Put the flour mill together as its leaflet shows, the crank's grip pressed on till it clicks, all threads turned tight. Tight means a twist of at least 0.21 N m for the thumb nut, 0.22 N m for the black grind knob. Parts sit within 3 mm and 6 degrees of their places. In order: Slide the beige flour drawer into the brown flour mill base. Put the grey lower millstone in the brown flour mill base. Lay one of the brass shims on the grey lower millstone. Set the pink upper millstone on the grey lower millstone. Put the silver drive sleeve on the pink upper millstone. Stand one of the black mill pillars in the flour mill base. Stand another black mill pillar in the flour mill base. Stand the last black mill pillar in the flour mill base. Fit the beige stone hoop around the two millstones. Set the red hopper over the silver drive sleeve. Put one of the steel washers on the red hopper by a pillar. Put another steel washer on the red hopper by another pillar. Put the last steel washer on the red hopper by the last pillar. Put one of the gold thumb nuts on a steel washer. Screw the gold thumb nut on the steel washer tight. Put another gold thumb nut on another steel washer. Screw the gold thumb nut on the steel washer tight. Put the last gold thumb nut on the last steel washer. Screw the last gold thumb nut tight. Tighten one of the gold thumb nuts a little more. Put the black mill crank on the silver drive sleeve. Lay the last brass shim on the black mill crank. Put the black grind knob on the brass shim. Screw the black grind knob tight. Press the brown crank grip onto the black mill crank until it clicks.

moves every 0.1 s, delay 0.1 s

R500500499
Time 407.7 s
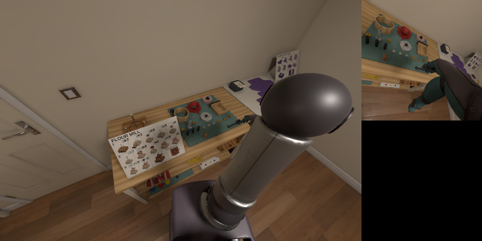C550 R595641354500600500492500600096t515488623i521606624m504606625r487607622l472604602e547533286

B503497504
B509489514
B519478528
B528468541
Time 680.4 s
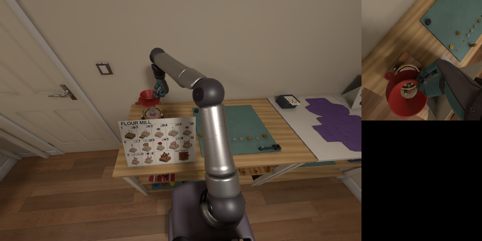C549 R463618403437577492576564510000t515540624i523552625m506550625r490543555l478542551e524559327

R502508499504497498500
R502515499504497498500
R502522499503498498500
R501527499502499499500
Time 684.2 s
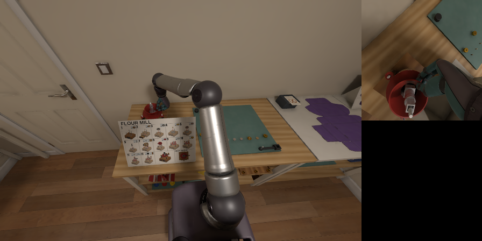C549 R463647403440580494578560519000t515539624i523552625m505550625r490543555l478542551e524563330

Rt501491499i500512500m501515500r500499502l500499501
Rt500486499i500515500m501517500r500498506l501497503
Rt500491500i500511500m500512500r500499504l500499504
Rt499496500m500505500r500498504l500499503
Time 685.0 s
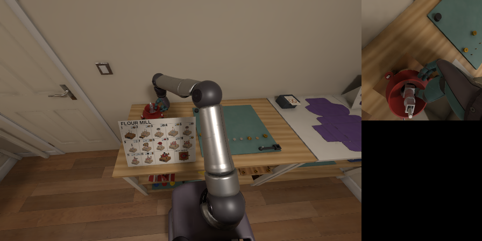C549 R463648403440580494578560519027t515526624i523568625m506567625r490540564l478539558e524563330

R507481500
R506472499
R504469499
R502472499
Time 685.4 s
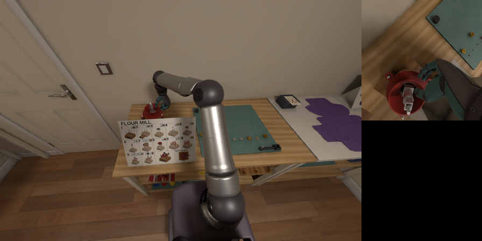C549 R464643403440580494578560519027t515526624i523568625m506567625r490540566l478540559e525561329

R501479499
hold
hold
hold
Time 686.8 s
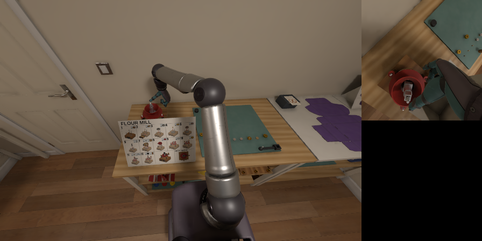C549 R464635403440580494578560519070t515489623i516605624m506543578r490540566l478540559e525559327

R504499498501500500500t499509501i499495501
R516498494503499498500t499516501i499489501
R531496488506499497500t500515501i500488501e519478482
R546495482512500496500t500512500i500487500e527464466
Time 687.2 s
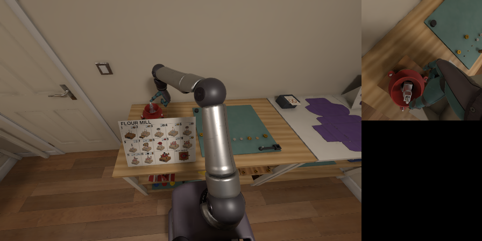C549 R466635403440580494578559519060t515496624i515600625m506544574r490540566l478540559e525559326

R557496477518502497500t500512500i500487500e530456452
R563497474520502497500t500514500i500487500e527455444
R567497472519500496500t500513500i500487500e524461442
R568499473514497494500t500510500i500488500e521469449
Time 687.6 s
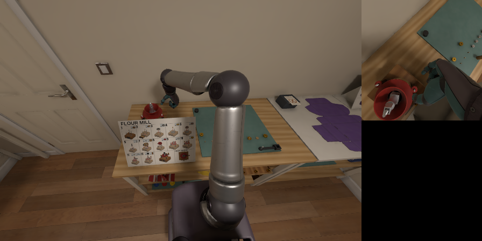C549 R482634397443582509580553528036t515513625i515583625m506544574r490540566l478540559e534546313

R569501474510493492500t500501500i500496500
R569505475506491490500t501515497i502484497m500500498r500500498l501500499
R568508475504490490500t500502500i500496500m500500501r500500501l501499500
R567513475504490490500t500501500i500499500m500500501r500500501
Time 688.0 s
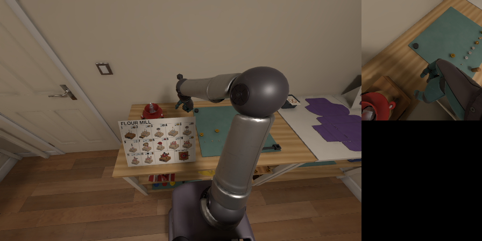C549 R504635390449584517582542539021t515522624i516572625m506544574r490540565l478540559e541537298

R566517476504490490500t501513497i501487497m500500499r500500499l500500499
R565522476504490490500t500499500i499501500m500500501r499500500l500500501
R564525477504490491500i499503501m500500501
R562530477504490491500t499491502m500500501r500500501l500500501
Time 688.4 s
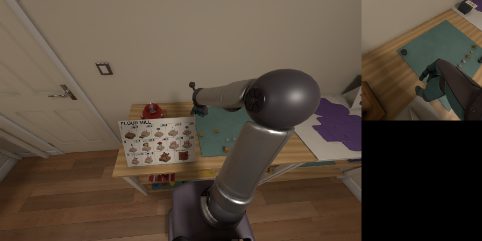C549 R525640383457589516581531550004t516533623i516561623m506543573r490540565l479539559e544534289

R561532478505490492500
R559535478505491492500e505503508
R557535479505491492500e498505515
R548530481502492492500e489506519
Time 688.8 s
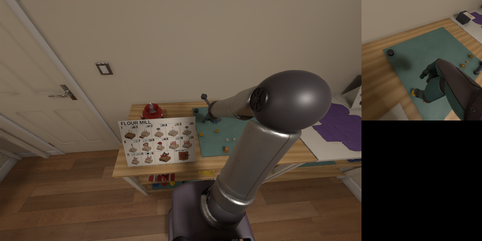C549 R546650376463592516577520561018t515524624i515570625m506543574r490540566l479539560e546534289

R538525484499493492500e476507523
R531520487497494491500e463509526
R530519489497494489500e457513530
R534521488494493486500e455518535
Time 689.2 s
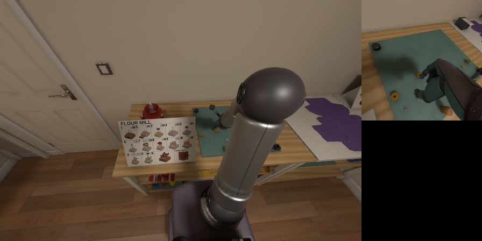C549 R560660371470594514573513567018t515523625i515570625m506543574r490540566l479539560e540536296

R540524487492492483500e453526541
R545526485492492481500e449536549
R545527485493492481500
R540522487496494484500
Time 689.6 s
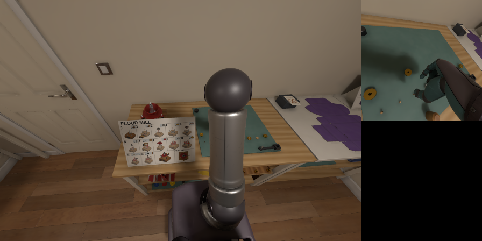C549 R572668366485599504568507573018t515523625i515570625m506543574r490540566l479539560e526543308

R531517490498495489500
R520509493500497494500
hold
hold
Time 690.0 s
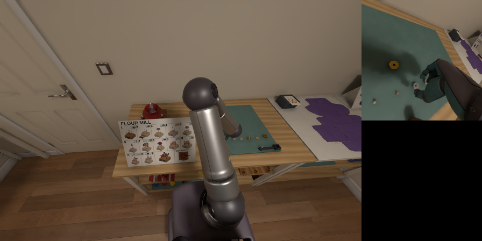C549 R583675363499600500564501577018t515523625i515570625m506543574r490540566l479539560e515556321

hold
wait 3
R500501499
R499501500
hold
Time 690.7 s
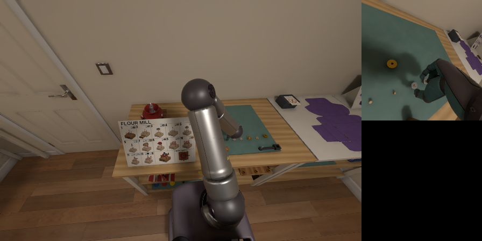C549 R584675362500600500564500577018t515523625i515570625m506543574r490540566l479539560e514557322

hold
hold
R501501499
R501507498
R501514498
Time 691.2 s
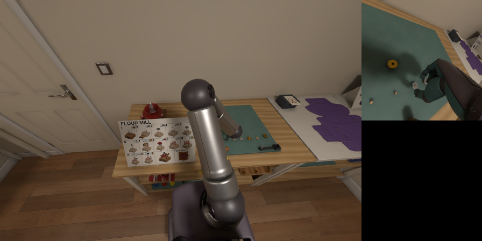C549 R584676363500600500564500577018t515523625i515570625m506543574r490540566l479539560e514557322

R501519498
R501518498
R501512498
hold
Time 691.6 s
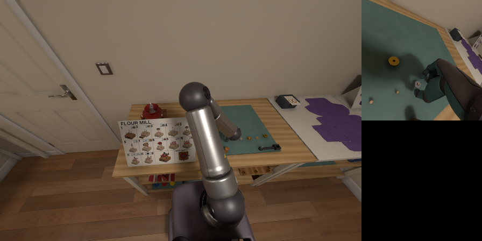C549 R584681362500600500564500577018t515523625i515570625m506543574r490540566l479539560e512563327

hold
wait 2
R500500500
Rt500507500i500495500e497503501
R499500500
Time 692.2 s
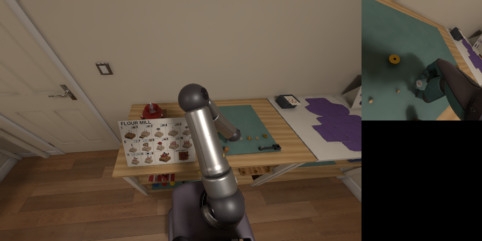C549 R584682362500600500564500577018t515524625i515570625m506543574r490540566l479539560e512565328

Rt500507500i500495500
Rt500505500i500494500
Rt500505500i500495500
Rt500501500i500498500
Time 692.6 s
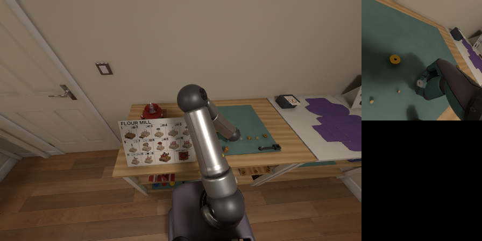C549 R584682362500600500564500577008t515531625i515564626m506543574r490540566l479539560e511565328

Rt501505498i501495498m500500499r500500499l500500499
Rt501508497i501492497m500500497r500500497l500500497
Ri501493498l501500497
R501496499t500509498i501492498m500500497r500500497
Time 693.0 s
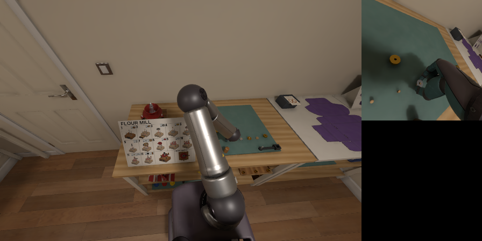C549 R584682362500600500564500577006t515532624i515562625m506544572r490540564l479539558e511565328

R501492499t500508498m500500497r500500497l501501498
R501488499m500500497l500500498
R501488499m500500497r500500497l500500498
R501491499m500500497l500500498
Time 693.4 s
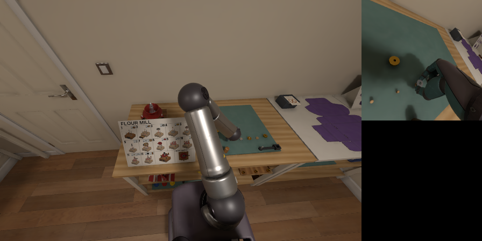C549 R584680362500600500564500577006t515532624i515562625m506544569r490540561l479540555e512563327

hold
Rm500500497r500501498l500501498
hold
hold
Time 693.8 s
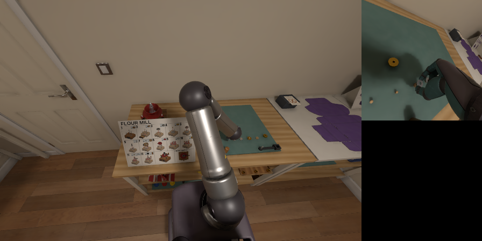C549 R584678362500600500564500577006t515532624i515562625m506544566r490540559l479540553e513561325

R492496512500499500500m500501499r499501499l500501499
R483492525500498500500
R473488541500496500500
R467485550500496500500
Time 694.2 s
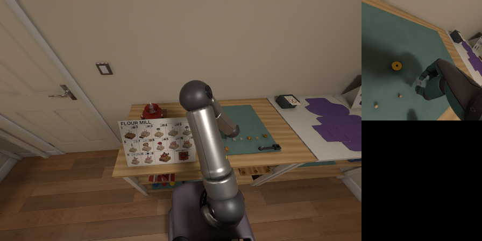C549 R581677367500600500563500578006t515532624i515562625m507545564r490541557l478541552e513559323

R464484556500495500500
R461483557500495500500
R457481555501495500500e547481488
R452479550501494500500e541486491
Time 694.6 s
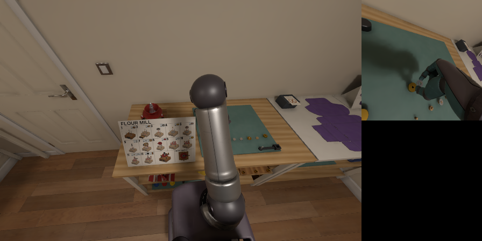C549 R569673384500600499559500581006t515532624i515562625m507545564r490541557l478541552e521552318

R446477542501494500500e526491493
R441477533501493500500
R436478522500493501500
R433479513500493501500
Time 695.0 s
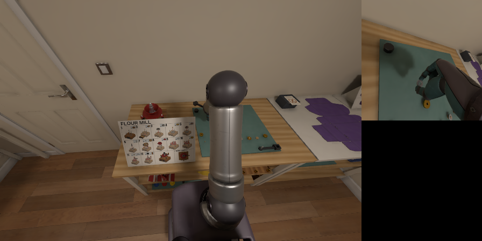C549 R551666398501600500553499585006t515532624i515562625m507545564r490541557l478541552e531548316

R431479503500494501500
R430480497500494500500
R430480493500494500500
R431480492500494500500e486494488
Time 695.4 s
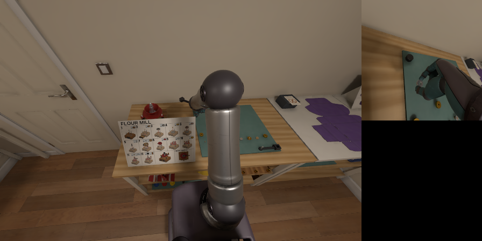C549 R529659400500600500547500588006t515532624i515562625m507545564r490541557l478541552e527545312

R431480492500494500500
R432479492500494500500
R431480492500493500500
R431480491500493501500
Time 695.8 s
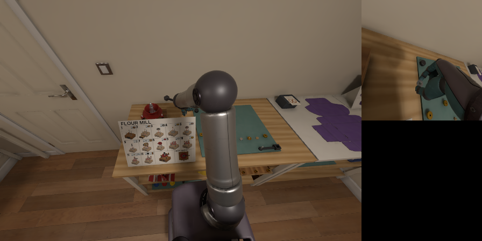C549 R507653397500600500541500591006t515532624i515562625m507545564r490541557l478541552e522544308

R431480491500494501500
R432480491500494501500
R434481492500494500500
R438485493500494500500
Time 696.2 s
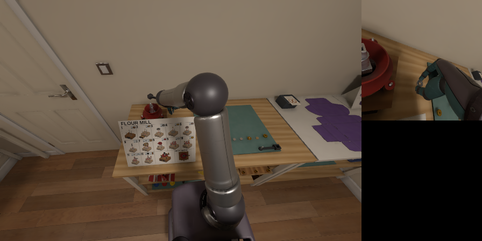C549 R484646395500600500534500594006t515532624i515562625m507545564r490541557l478541552e516544306

R453496494
R470507496500497500500
R487511497e493508508
hold
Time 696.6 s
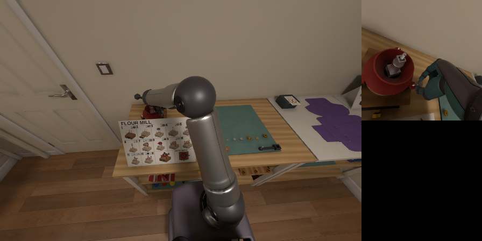C550 R463645394501600500529500596006t515532624i515562625m507545564r490541557l478541552e504546308

R500502499
hold
hold
hold
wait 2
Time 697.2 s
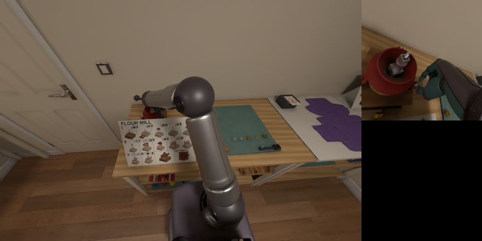C550 R462646394500600500529500596006t515532624i515562625m507545564r490541557l478541552e505546308

hold
R502500499
R502502499
R502504498
R502505498
R501505499
R501505499
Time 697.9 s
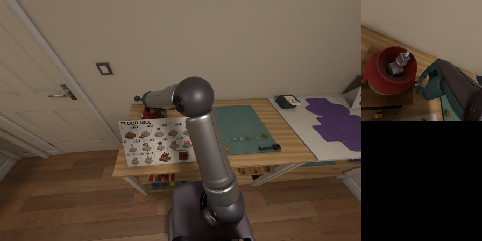C550 R462647393500600500529500596006t515532624i515562625m507545564r490541557l478541552e504547309

R501505499
R501505499
R502506499
R502506499
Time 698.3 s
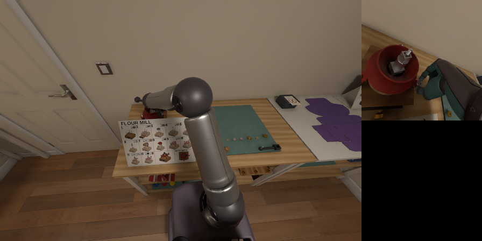C550 R462649394500600500529500596006t515532624i515562625m507545564r490541557l478541552e504547309

R502505499
hold
hold
hold
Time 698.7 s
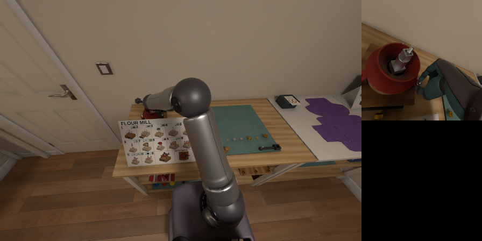C550 R463651394500600500529500596006t515532624i515562625m507545564r490541557l478541552e503548310

R501499499
hold
Rt500505499i501494499r500501500
Rt500502500i500498500
Rt500499500i500501500r500499500
Rt500497500i500503500r500499500
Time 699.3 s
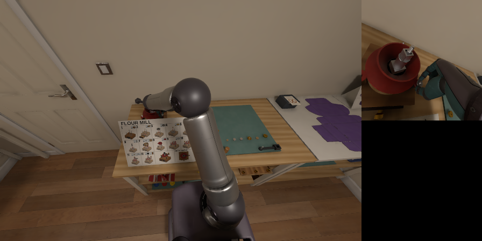C550 R463651394500600500529500596007t515532625i515563626m507545564r490542557l478541552e503548310

Rt500495500i500505500
Rt500494500i500505500m500500502r500500502l500500502
Rt500496500m500497505r500501505l500499503
Ri500501500m500498505r500499506
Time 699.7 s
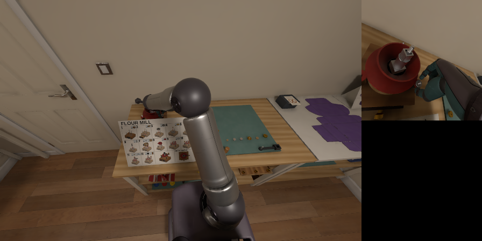C550 R463651394500600500529500596016t515526625i515569626m507544566r490541559l478541553e503548310

Rm500500503r500499503l501497504
Rm500500502r500500502l501498503
R502497499t501498500i500501500m500499503r500500502l501499503
R506489498m500500502
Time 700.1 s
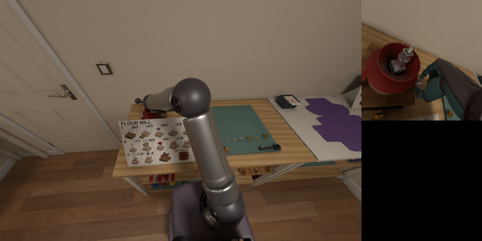C550 R463651394500600500529500596016t515525624i515569626m507543570r490540563l479538557e503548310

R514481496t500499500m500500502r500500502l500500502
R532480492m500501502
R549485487r500500501l500500501
R562492484m500501502
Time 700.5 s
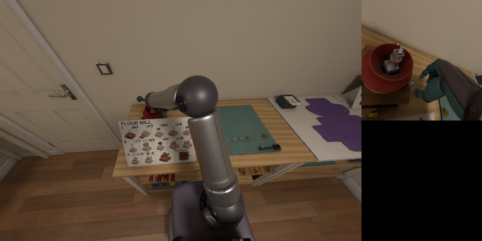C550 R468646392500600500529500596017t515524624i515570626m507543573r490541565l479538559e506545307

R567494483
R568495483
R568495483
R568496483
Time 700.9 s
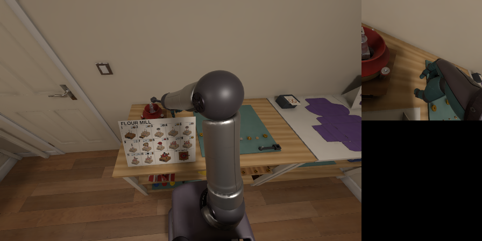C549 R495645387500600500529500596018t515524624i515570626m507543574r490540566l479539559e521539299

R568496482
R568496482
R568496482
R568497483
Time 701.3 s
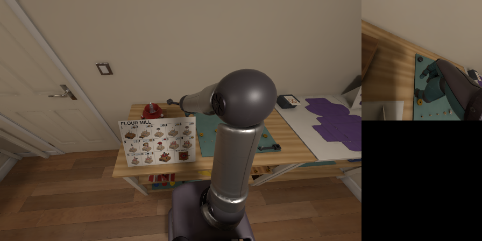C549 R519644381500600500529500596018t515524624i515570626m507543574r490540566l479539559e531534289

R568499483
R568503483
R568506483
R567511483
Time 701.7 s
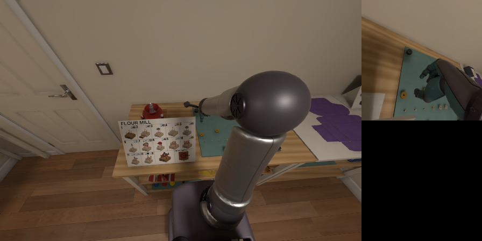C549 R539644377500600500529500596018t515524624i515570626m507543574r490540566l479539559e536532285

R566515483
R565520484
R563524484
R561529485
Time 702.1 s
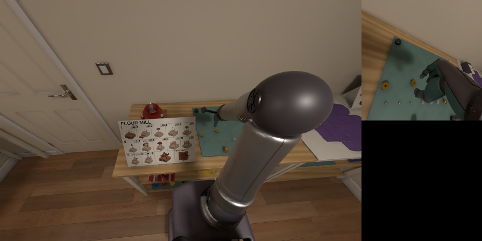C549 R560650372500600500529500596018t515524624i515570626m507543574r490540566l479539559e543532286

R559532485
R557537485
R555539486e537519526
R552540486
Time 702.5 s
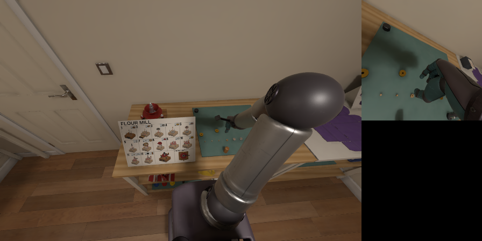C549 R578661367500600500529500596018t515524624i515570626m507543574r490540566l479539559e555536291

R547538487
R538532489
R529524492
R517514495
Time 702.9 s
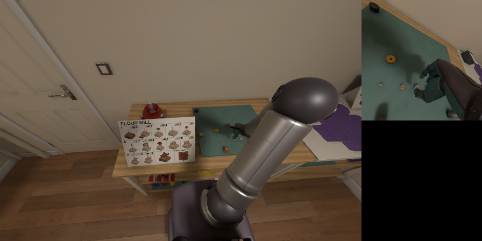C549 R594673364500600500529500596018t515524624i515570626m507543574r490540566l479539559e568544300

R508506497
hold
hold
hold
hold
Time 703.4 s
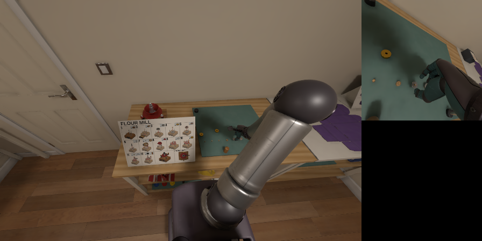C549 R596675363500600500529500596018t515524624i515570626m507543574r490540566l479539559e570545301

hold
R499500499
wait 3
R499507500
R499514500
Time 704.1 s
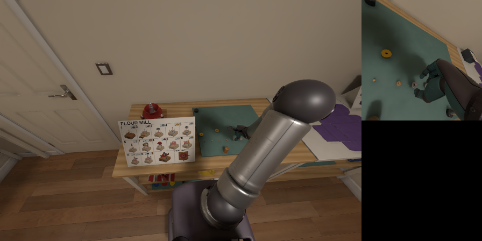C549 R596675363500600500529500596018t515524624i515570626m507543574r490540566l479539559e570545302

R499519500
R500518500
R500512499
hold
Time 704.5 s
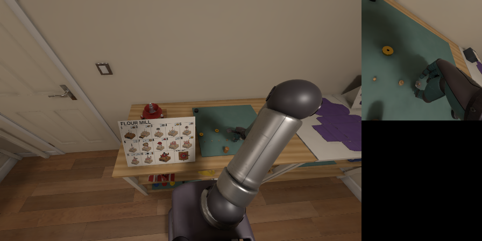C549 R596681363500600500529500596018t515524624i515570626m507543574r490540566l479539559e570549307

hold
hold
R499500499500501500500
Rt500505500i500493500
hold
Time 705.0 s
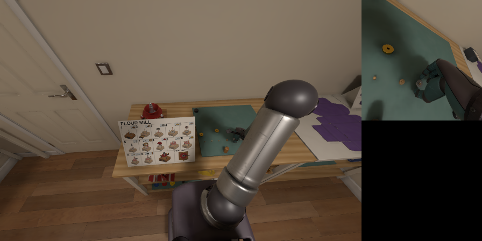C549 R596682363500600500530500596018t515524624i515570626m507543574r490540566l479539559e569550309

R500500498t500505500i500493500
Rt500505500i500493500
Rt500504500i501493500
Rt500500499i500496499
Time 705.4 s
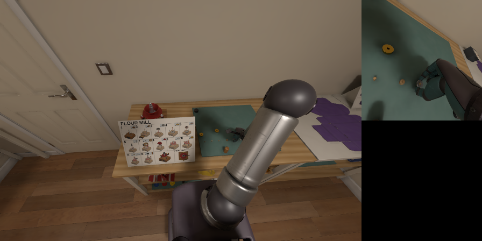C549 R596682363500600500530500595008t515530625i515562626m507544574r490540566l479539559e569550309

Rt500504499i501493498m500500499r500500499
Rt500507498i501491497m500500497r500500497l501501498
R500499499t501507498
R500495499t501508498i502491497m500500497r500500497l501501497
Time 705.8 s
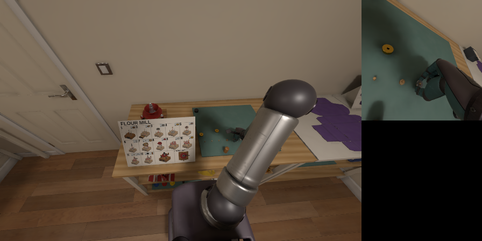C549 R596682363500600500530500595007t515530624i515561626m507544573r490540565l479539559e569550309

R500491499m500500497r500500497
R500488499m500500497l500500498
R499488499m500500497r500500497l500500498
R499491499
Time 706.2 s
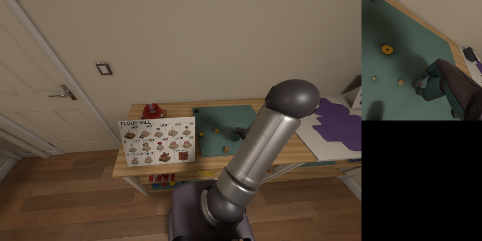C549 R596680363500600500530500595007t515530624i516560626m507544569r490540561l479540556e569548307

Rm500500497r500501497l500501498
hold
hold
Rm500501498r500501499l500501499
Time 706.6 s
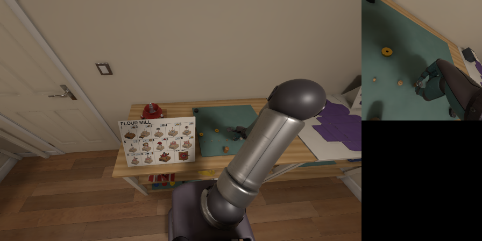C549 R596678363500600500530500595007t515530624i516560626m507544566r490541558l479540553e569547305

hold
R499492499500500498500
R499479500499500495500
R498469500497500489500
R497465499495500484500
